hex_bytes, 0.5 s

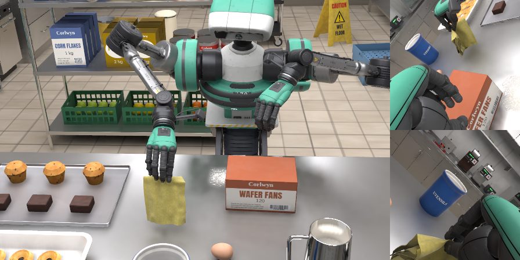R -100 712 1038, -8 89 -45, 6 -44 -89, 0, tips 14 37 125, 21 50 125, 4 49 125, -13 47 121, -28 49 109. L 186 672 1243, -11 99 -9, 73 14 67, 20, tips 15 -29 124, 21 -64 125, 4 -65 126, -13 -64 122, -27 -67 109. Camera 872, -2 48 88, 100 4 0

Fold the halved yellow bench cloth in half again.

82083C85B4E25D4895FFD800800800800800800800800800800800800800800800800800800800800800CA5800800800800800800800800800800800800800800800
